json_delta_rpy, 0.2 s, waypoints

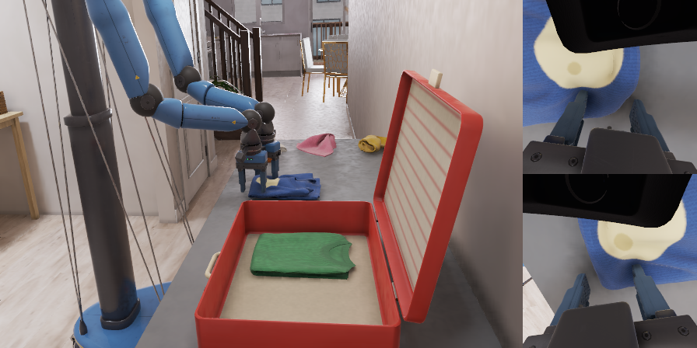R 440 -60 32, 0 0 -100, 100 -7 0, 58. L 470 66 32, 0 0 -100, -92 38 0, 58. Base. Camera 654 -1492 574, -12 94 -32, 99 11 -4

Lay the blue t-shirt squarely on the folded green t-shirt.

{"right": {"position": {"x": 0.1, "y": 0.3, "z": -4.2}, "rotation": {"roll": -0.3, "pitch": 0.1, "yaw": -0.7}}, "left": {"position": {"x": 0.2, "y": 0.0, "z": -5.3}, "rotation": {"roll": -0.1, "pitch": -0.4, "yaw": 0.7}}, "base": {"forward": 0.8, "left": 0.0, "turn_left": 0.0}}
